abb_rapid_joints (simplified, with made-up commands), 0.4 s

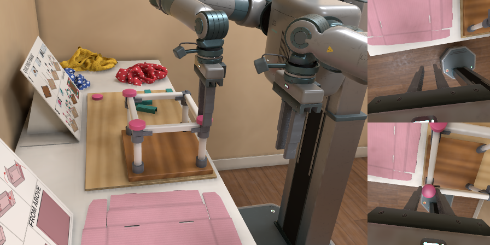R joints 102 -9 -93 96 -79 84 -74, 430 198 186, 0 0 -100, -2 -100 0, 45. L joints 85 95 -66 141 106 -102 47, 313 449 221, 0 0 -100, -2 -100 0, 31. Torso joints 694. Base. Camera 714 1100 640, -21 -87 -45, -97 22 4
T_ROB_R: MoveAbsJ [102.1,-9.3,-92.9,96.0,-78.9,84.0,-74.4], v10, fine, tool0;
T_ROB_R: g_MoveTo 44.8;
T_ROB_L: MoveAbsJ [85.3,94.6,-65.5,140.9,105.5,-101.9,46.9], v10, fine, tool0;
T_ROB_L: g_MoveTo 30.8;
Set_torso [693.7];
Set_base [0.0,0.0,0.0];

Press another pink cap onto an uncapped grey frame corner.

T_ROB_R: MoveAbsJ [101.2,-9.5,-93.8,95.9,-79.8,83.4,-74.4], v20, fine, tool0;
T_ROB_R: g_MoveTo 34.8;
T_ROB_L: MoveAbsJ [85.2,94.5,-65.6,140.6,105.4,-101.9,46.7], v10, fine, tool0;
Set_base [0.1,0.0,0.0];
